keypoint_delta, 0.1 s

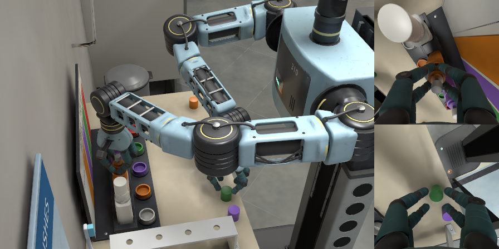R 114 931 816, 0 100 0, 97 0 -24, 28, tips 18 -22 131, 19 22 131, -19 22 131, -19 -22 131. L -179 851 811, 0 100 0, -96 0 28, 3, tips 19 9 129, 19 -10 130, -19 -11 130, -19 12 130. Base. Camera 1789, 0 66 75, 100 0 0

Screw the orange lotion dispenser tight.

R500500500504500499496500501t500500500i500500500m500500500r500500500 L500499500508499506493499496t499503500i500502498m500502499r500497497 B500500500
